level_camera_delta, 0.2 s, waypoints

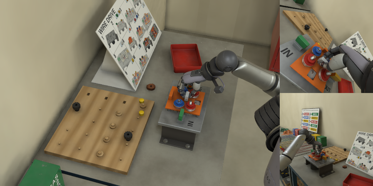R 171 943 956, -7 100 1, -96 -7 27, 7, tips 12 30 104, 19 49 104, 5 49 104, -8 36 47. Base. Camera 1075, 0 70 71, 100 -1 0

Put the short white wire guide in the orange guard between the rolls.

R500505501500500500493t502515494i499492497m500493497r500500500 B500500500
